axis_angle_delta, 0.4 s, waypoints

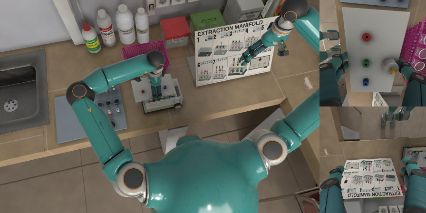R 386 -334 386, 0 1 -100, 0 100 1, 126, tips 0 -75 146, 12 74 147, -12 74 147. L 475 70 149, 5 4 -100, 100 0 5, 104, tips 0 62 146, 12 -59 147, -12 -59 147. Base. Camera -47 169 1156, 38 -10 -92, -23 -97 1

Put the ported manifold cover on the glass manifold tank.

right position: 0.0 0.0 0.0
left position: -0.6 -3.7 -1.0; rotation: 0.26 -0.96 0.00 0.5; gripper: 8.9; thumb: 0.0 -2.4 0.1; index: 0.0 1.8 0.1; middle: 0.0 1.9 0.1
